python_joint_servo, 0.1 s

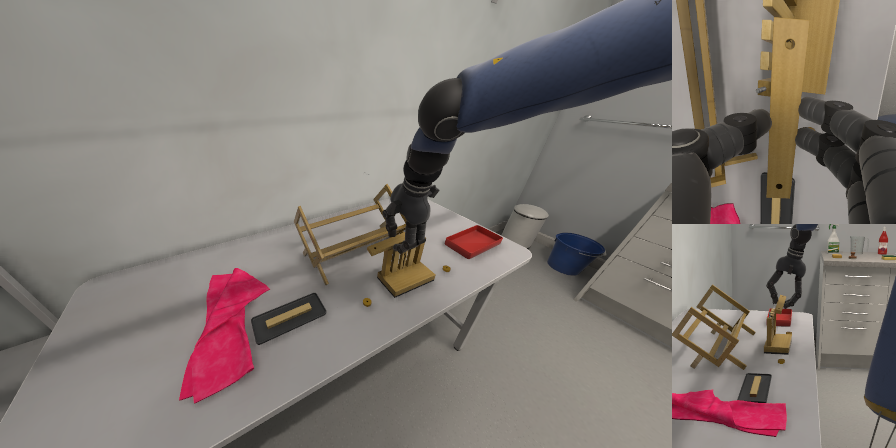R joints 135 22 -120 120 -55 15 -35, 686 -5 221, 25 10 -96, -71 -66 -25, 21, tips 0 -22 176, 15 21 178, -15 21 178. Torso joints 509. Base. Camera 141 20 596, 81 23 -53, 27 -96 0
arm.servo_j([2.354, 0.385, -2.103, 2.094, -0.962, 0.262, -0.619])
arm.gripper.move(0.021)
arm.move_thumb(0.000, -0.022, 0.176)
arm.move_index(0.015, 0.021, 0.178)
arm.move_middle(-0.015, 0.021, 0.178)
torso.move(0.509)
base.move(0.000, 0.000, 0.000)

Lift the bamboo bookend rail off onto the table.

arm.servo_j([2.356, 0.374, -2.063, 2.249, -0.938, 0.103, -0.459])
arm.gripper.move(0.006)
arm.move_thumb(0.000, -0.010, 0.172)
arm.move_index(0.015, 0.012, 0.175)
arm.move_middle(-0.015, 0.011, 0.175)
torso.move(0.511)
base.move(0.000, 0.000, -0.001)
